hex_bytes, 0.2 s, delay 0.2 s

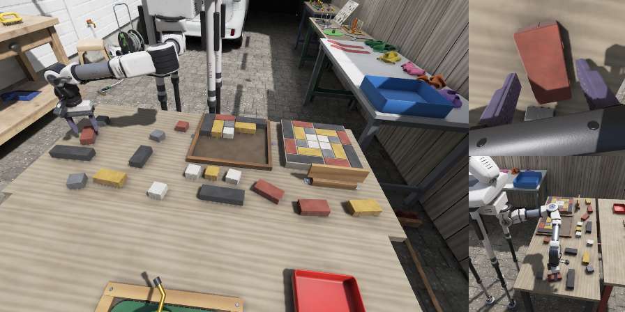R -578 559 735, 0 100 1, -96 0 -27, 64. Base. Camera 1405, 4 68 74, 100 -6 0

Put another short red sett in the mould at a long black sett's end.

7FE7F98138008008006B8800800800
